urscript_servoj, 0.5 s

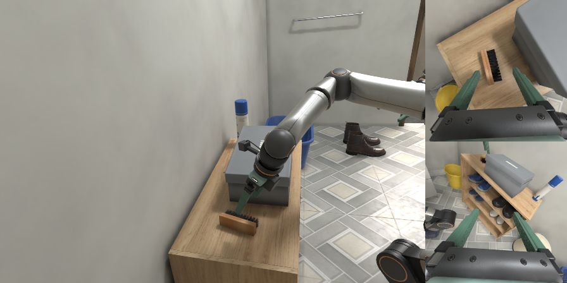R joints 24 25 -16 131 -107 84 -38, 377 -30 183, 22 84 -50, 96 -9 28, 80. L joints 98 12 102 98 111 77 -95, 358 616 91, 42 15 -90, 35 -94 1, 76. Torso joints 121. Camera -194 968 586, 82 -39 -42, -47 -87 -11
servoj([0.4181, 0.4302, -0.2791, 2.2832, -1.8680, 1.4592, -0.6651]) # right
rq_move(0) # right
servoj([1.7122, 0.2138, 1.7759, 1.7095, 1.9373, 1.3405, -1.6495]) # left
rq_move(13) # left
set_torso([0.121])

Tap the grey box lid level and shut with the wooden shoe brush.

servoj([1.6520, 0.2307, 1.8351, 1.6505, 1.9894, 1.2379, -1.5191]) # left
